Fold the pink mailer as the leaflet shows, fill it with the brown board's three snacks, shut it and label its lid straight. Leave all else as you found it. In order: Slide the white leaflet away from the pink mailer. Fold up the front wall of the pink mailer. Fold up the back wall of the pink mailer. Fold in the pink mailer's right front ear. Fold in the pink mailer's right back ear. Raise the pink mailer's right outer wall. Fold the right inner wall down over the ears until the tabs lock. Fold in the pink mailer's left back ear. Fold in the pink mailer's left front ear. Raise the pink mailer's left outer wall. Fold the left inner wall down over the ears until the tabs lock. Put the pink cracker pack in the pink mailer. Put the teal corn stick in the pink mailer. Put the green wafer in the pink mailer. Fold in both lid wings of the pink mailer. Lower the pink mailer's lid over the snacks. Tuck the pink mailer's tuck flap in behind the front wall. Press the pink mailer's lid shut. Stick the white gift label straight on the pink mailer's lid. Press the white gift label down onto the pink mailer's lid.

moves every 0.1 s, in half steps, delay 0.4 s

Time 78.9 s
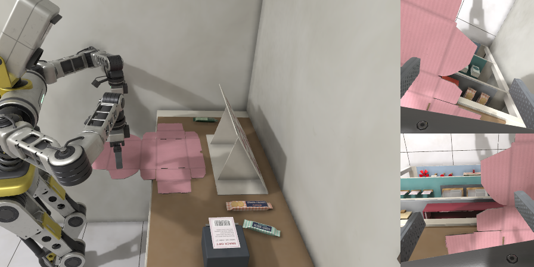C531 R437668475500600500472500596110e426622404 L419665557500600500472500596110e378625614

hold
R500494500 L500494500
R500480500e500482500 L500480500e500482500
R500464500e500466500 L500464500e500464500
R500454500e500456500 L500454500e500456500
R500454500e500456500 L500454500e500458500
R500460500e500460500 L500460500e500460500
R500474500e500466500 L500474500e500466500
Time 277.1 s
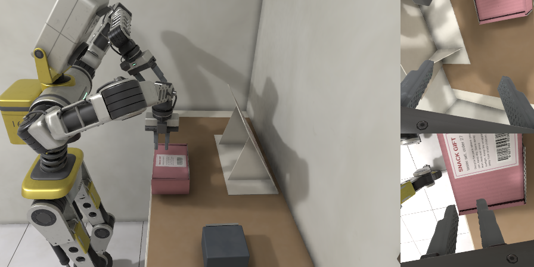C531 R474657477497600500600503509028e462579412 L466618523557582505425550544080e420570591

R495464410e446502423
R496472422
R497480438
R500490466
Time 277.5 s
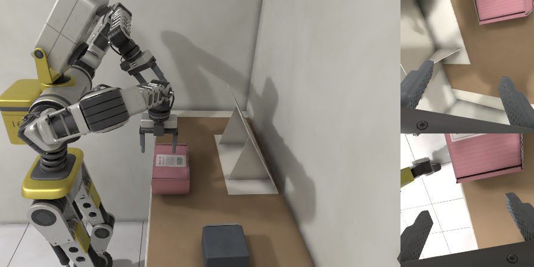C531 R474649460497600500600503509090e454578396 L466618523557582505425550544080e420570591

R499498490
R500500500
hold
hold
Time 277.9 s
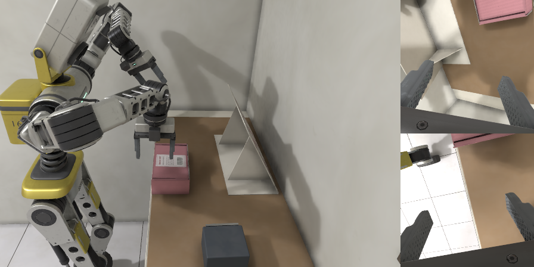C531 R473644445497600501600503509090e444580381 L466618523557582505425550544080e420570591

hold
hold
hold
hold
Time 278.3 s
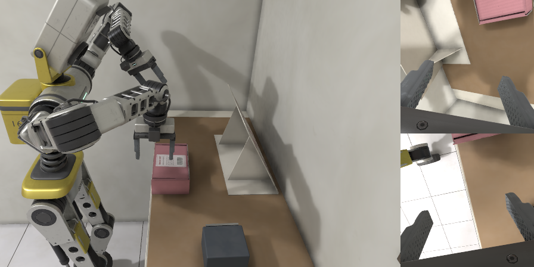C531 R473643444497600500600503509090e443580380 L466618523557582505425550544080e420570591

hold
hold
hold
hold
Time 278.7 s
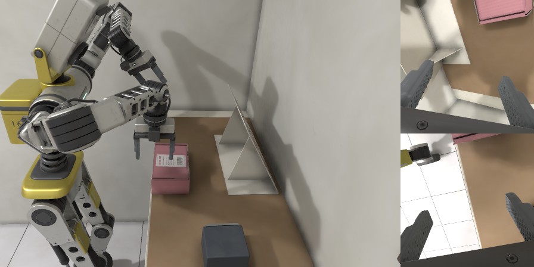C531 R473643444497600500600503509090e443580380 L466618523557582505425550544080e420570591

hold
hold
hold
hold
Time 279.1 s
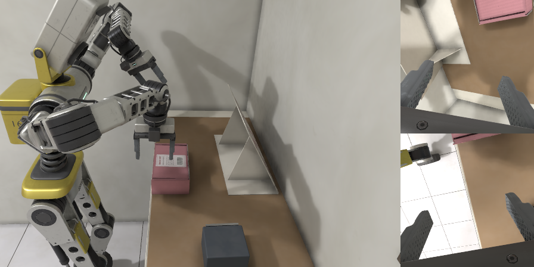C531 R473643444497600500600503509090e443580380 L466618523557582505425550544080e420570591

done
